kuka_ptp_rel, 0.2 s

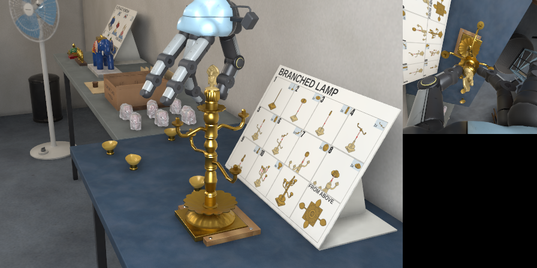R joints 48 41 62 111 -45 56 -161, 660 -15 288, 0 0 -100, -95 -30 0, 30, tips 0 -27 176, 30 125 157, 0 26 178, -30 124 157. Torso joints 573. Base. Camera 293 -820 522, 37 86 -34, 92 -39 1

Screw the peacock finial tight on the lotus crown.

PTP_REL {A1 -1.91, A2 -2.23, A3 -3.47, A4 0.09, A5 3.17, A6 -1.91, A7 13.15}
GRIP(24.7)
SET_thumb({thumb_x 0.0, thumb_y -0.2, thumb_z -0.8})
SET_middle({middle_x 0.0, middle_y -1.0, middle_z -1.2})
